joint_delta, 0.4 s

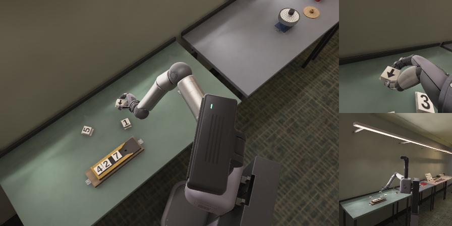R joints 114 42 19 104 25 55 14, 569 -305 75, 66 17 -73, 24 -97 0, 33, tips 13 16 104, 20 62 105, 6 62 105, -8 35 47. Torso joints 835. Base. Camera 117 233 1311, 15 -41 -90, -94 -34 0

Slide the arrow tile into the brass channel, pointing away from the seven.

R567616437563174315470486t502517496i499492499m500492498r500500500 B500500500
